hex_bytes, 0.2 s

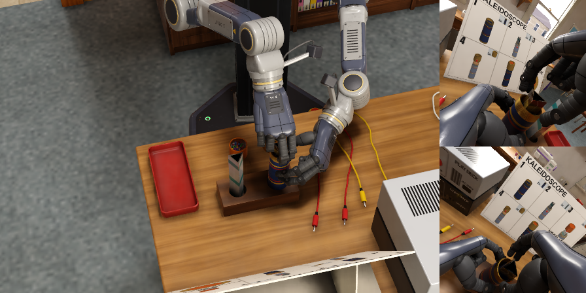R 81 1147 895, -1 100 0, 21 0 -98, 43, tips 15 17 124, 24 75 126, 7 76 126, -10 40 66, -22 39 60. L 81 1214 893, -91 37 -20, -22 0 98, 36, tips 16 -21 124, 25 -70 125, 6 -72 125, -10 -43 56, -22 -42 51. Base. Camera 1311, -3 79 62, 100 4 0

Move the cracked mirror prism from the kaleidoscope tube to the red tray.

800800800800800800C2F80183C8018017A58018007AB801800800800800800800800800800800800800C91800800800800800800800800800800800800800800800800800800
